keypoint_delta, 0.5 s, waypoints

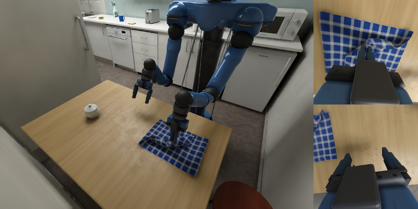R -113 561 738, -29 85 -44, -84 -1 54, 94. L 76 596 447, -17 95 -26, -84 0 54, 8. Camera 1402, -1 64 77, 100 1 0

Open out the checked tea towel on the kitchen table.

R501500500 L489470531471500517533500479
